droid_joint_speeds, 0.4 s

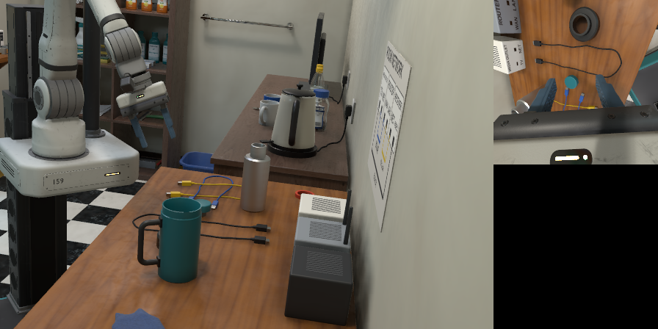R joints -5 -1 131 28 34 17, 459 95 232, 28 29 -91, -48 -78 -40, 60. Torso joints 455. Base. Camera 1637 -554 627, -75 58 -31, 59 80 9

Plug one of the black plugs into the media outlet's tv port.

[-0.55, 0.39, -0.20, -0.97, -0.34, 0.15, 0.46, 0.000, 0.000, 0.000, 0.000]
